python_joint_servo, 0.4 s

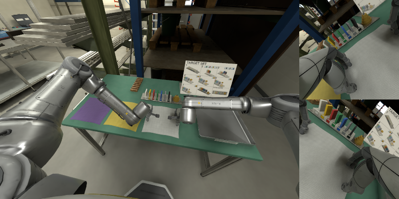R joints 71 46 -88 107 -144 68 -87, 581 -107 16, 1 0 -100, 100 -1 1, 53, tips 13 16 134, 26 85 136, 7 86 135, -11 43 71. L joints 83 43 -121 117 21 -63 126, 583 99 16, 1 0 -100, -100 1 -1, 53, tips 13 -16 134, 25 -86 135, 6 -86 135, -11 -43 72. Torso joints 733. Base. Head 10 44. Camera 136 14 636, 71 13 -70, 18 -98 0
right.servo_j([1.242, 0.799, -1.536, 1.865, -2.518, 1.183, -1.523])
right.gripper.move(0.053)
right.move_thumb(0.013, 0.016, 0.134)
right.move_index(0.026, 0.085, 0.136)
right.move_middle(0.007, 0.086, 0.135)
right.move_ring(-0.011, 0.043, 0.071)
left.servo_j([1.454, 0.746, -2.113, 2.047, 0.366, -1.092, 2.202])
left.gripper.move(0.053)
left.move_thumb(0.013, -0.016, 0.134)
left.move_index(0.025, -0.086, 0.135)
left.move_middle(0.006, -0.086, 0.135)
left.move_ring(-0.011, -0.043, 0.072)
torso.move(0.733)
base.move(0.000, 0.000, 0.000)
head.move(0.176, 0.768)

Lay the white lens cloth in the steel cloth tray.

right.servo_j([1.240, 0.798, -1.538, 1.859, -2.517, 1.178, -1.526])
right.gripper.move(0.035)
right.move_thumb(0.014, 0.022, 0.134)
right.move_index(0.026, 0.080, 0.136)
right.move_middle(0.007, 0.082, 0.135)
left.servo_j([1.449, 0.743, -2.113, 2.039, 0.367, -1.085, 2.200])
left.gripper.move(0.036)
left.move_thumb(0.014, -0.021, 0.134)
left.move_index(0.025, -0.081, 0.135)
left.move_middle(0.006, -0.080, 0.135)
head.move(0.176, 0.771)
